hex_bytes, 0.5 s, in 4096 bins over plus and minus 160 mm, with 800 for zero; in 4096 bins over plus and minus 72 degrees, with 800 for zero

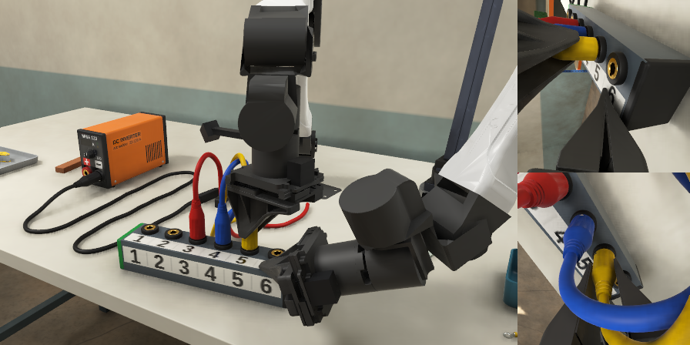R -14 293 587, 0 100 -1, 65 1 76, 21. L 12 323 542, -87 36 34, 33 93 -15, 0. Camera 1179, 0 34 94, 100 0 0

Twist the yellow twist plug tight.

7FD810803801806C01DB68008007FF800800800FFF
